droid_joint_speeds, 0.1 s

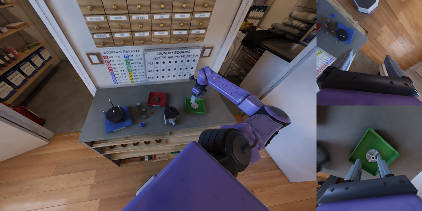R joints 122 113 60 105 42 113 -42, 334 -581 74, 0 0 -100, 0 -100 0, 46. L joints 152 -1 14 47 44 -133 61, 539 171 484, 0 0 -100, 0 100 0, 94. Torso joints 778. Base. Head -40 50. Camera 108 -50 629, 49 -41 -77, -64 -77 0

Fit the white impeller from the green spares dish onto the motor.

[-0.01, 0.03, 0.00, 0.01, -0.01, -0.02, 0.01, 0.51, 0.01, 0.00, 0.00, 0.01, -0.01, 0.01, -0.01, 0.00, 0.000, 0.000, 0.000, 0.00, 0.00, 0.00]
